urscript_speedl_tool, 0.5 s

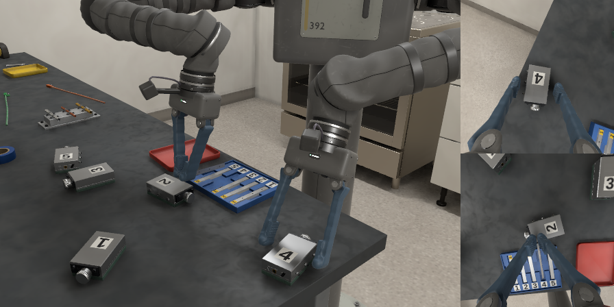R -90 383 756, -16 98 -12, -66 -2 75, 2. L 93 408 555, -29 88 -38, -80 -1 60, 76. Camera 437, 0 41 91, 100 1 0

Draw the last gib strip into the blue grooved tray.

speedl(in_tool([-0.067, 0.005, 0.020, 0.00, 0.00, -0.02]), a=5) # right
rq_move(255) # right
speedl(in_tool([0.027, 0.002, -0.051, 0.00, 0.00, 0.00]), a=5) # left
rq_move(98) # left
